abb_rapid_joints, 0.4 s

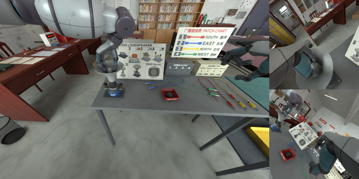R joints 151 91 -102 123 98 -39 -7, 661 -357 1076, 41 19 -89, 69 57 44, 38, tips 22 18 144, 22 98 145, 9 54 93. L joints 153 38 -113 105 90 -110 144, 724 231 1012, 0 -1 -100, -7 -100 1, 31, tips 21 -33 153, 30 -84 154, 6 -85 154. Torso joints 316. Base. Camera 252 12 1273, 74 11 -66, 14 -99 0
T_ROB_R: MoveAbsJ [151.0,90.5,-102.2,123.2,98.0,-38.6,-7.2], vmax, fine, tool0;
T_ROB_R: g_MoveTo 37.8;
T_ROB_R: Set_thumb [21.7,18.0,143.8];
T_ROB_R: Set_index [22.3,98.1,145.0];
T_ROB_R: Set_middle [8.7,54.2,92.8];
T_ROB_L: MoveAbsJ [153.0,38.3,-113.2,104.7,89.7,-110.5,144.3], vmax, fine, tool0;
T_ROB_L: g_MoveTo 31.4;
T_ROB_L: Set_thumb [21.5,-32.5,152.8];
T_ROB_L: Set_index [29.9,-83.8,154.1];
T_ROB_L: Set_middle [5.8,-84.8,153.9];
Set_torso [315.8];
Set_base [0.0,0.0,0.0];

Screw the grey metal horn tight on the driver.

T_ROB_R: MoveAbsJ [151.0,90.5,-102.3,123.1,98.1,-38.5,-7.3], vmax, fine, tool0;
T_ROB_R: Set_thumb [21.6,18.7,143.8];
T_ROB_R: Set_index [21.8,98.4,145.0];
T_ROB_R: Set_middle [8.7,54.2,92.9];
T_ROB_L: MoveAbsJ [152.8,36.7,-114.8,102.4,92.8,-111.4,148.9], vmax, fine, tool0;
T_ROB_L: g_MoveTo 11.2;
T_ROB_L: Set_thumb [24.6,-63.0,142.9];
T_ROB_L: Set_index [29.4,-64.7,148.7];
T_ROB_L: Set_middle [6.1,-73.9,151.1];
Set_base [0.0,-0.1,0.0];
